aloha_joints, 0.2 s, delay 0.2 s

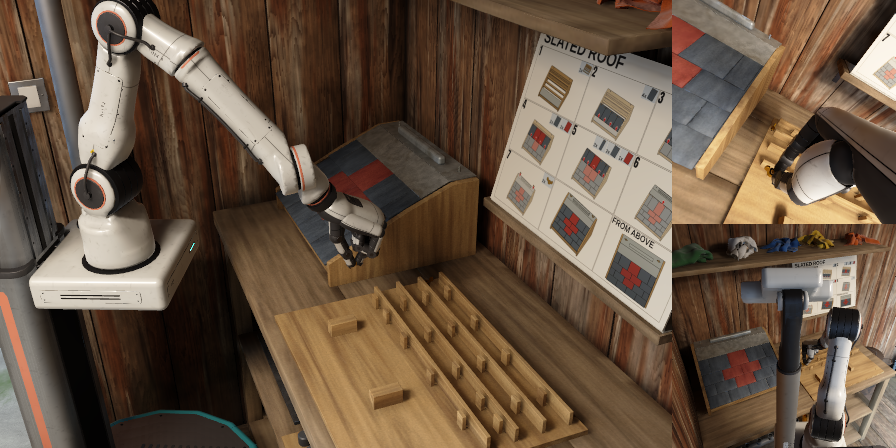R joints 14 13 123 51 34 -90, 583 -4 138, -6 12 -99, 93 36 -1, 0, tips 21 57 175, 24 75 178, 9 64 89, -14 60 80, -31 59 72. Torso joints 575. Base. Camera 689 -1356 928, -9 88 -46, 100 8 -4
[0.241, 0.224, 2.143, 0.888, 0.601, -1.579, 0.00, 0.021, 0.057, 0.175, 0.024, 0.075, 0.178, 0.009, 0.064, 0.089, -0.014, 0.060, 0.080, -0.031, 0.059, 0.072, 0.575, 0.000, 0.000, 0.000]

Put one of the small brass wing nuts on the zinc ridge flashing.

[0.144, 0.290, 1.890, 0.515, 0.713, -1.040, 0.00, 0.025, 0.088, 0.162, 0.029, 0.043, 0.162, 0.009, 0.064, 0.090, -0.014, 0.060, 0.080, -0.030, 0.059, 0.073, 0.575, 0.000, 0.000, 0.000]
